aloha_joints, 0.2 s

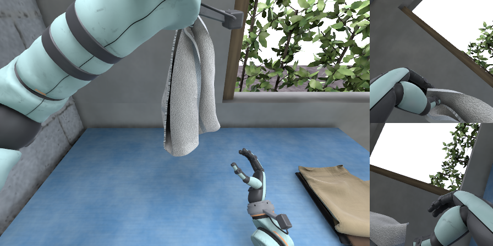R joints 7 4 -8 112 2 10 110, 507 -151 1037, 48 66 58, 80 -60 2, 51, tips 12 7 105, 18 71 105, 3 71 105. L joints 105 33 -41 97 59 -112 96, 565 -11 1362, 74 -7 -67, -67 6 -74, 0, tips 15 -37 103, 18 -48 105, 6 -48 104. Torso joints 241. Base. Head 0 26. Camera 154 0 1386, 84 0 -55, 0 -100 0
[1.840, 0.568, -0.722, 1.685, 1.035, -1.961, 1.669, 0.00, 0.015, -0.037, 0.103, 0.018, -0.048, 0.105, 0.006, -0.048, 0.104, 0.115, 0.068, -0.136, 1.949, 0.027, 0.167, 1.915, 0.63, 0.012, 0.007, 0.105, 0.018, 0.071, 0.105, 0.003, 0.071, 0.105, 0.241, 0.000, 0.000, 0.000, 0.002, 0.449]

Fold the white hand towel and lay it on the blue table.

[1.872, 0.539, -0.726, 1.642, 1.041, -2.016, 1.697, 0.00, 0.019, -0.071, 0.079, 0.016, -0.021, 0.089, 0.005, -0.037, 0.098, 0.167, -0.032, -0.106, 1.845, -0.008, 0.310, 1.853, 0.64, 0.013, 0.007, 0.105, 0.018, 0.070, 0.105, 0.003, 0.071, 0.105, 0.241, 0.000, 0.000, 0.000, 0.002, 0.449]
